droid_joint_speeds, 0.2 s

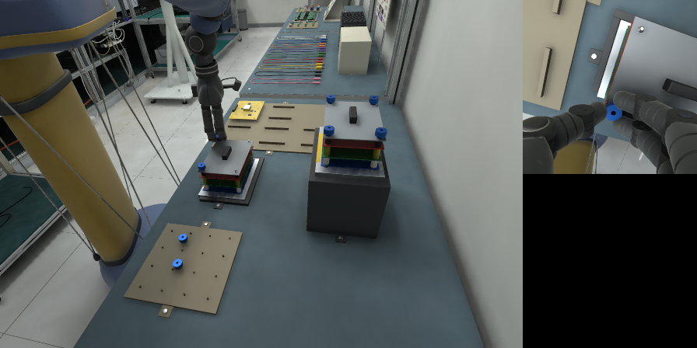R joints 78 53 -110 129 -71 -24 -104, 484 -267 106, 0 0 -100, -6 -100 0, 6, tips 0 -15 176, 15 13 178, -15 14 178. Torso joints 894. Base. Camera 570 -1029 538, 3 78 -62, 99 -10 -7

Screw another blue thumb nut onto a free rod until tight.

[-0.08, 0.01, 0.11, 0.00, -0.07, -0.05, 1.78, 1.00, 0.000, 0.000, 0.000, 0.000, 0.000, 0.000, 0.000, 0.000, 0.000, -0.001, 0.000, 0.000, 0.00]
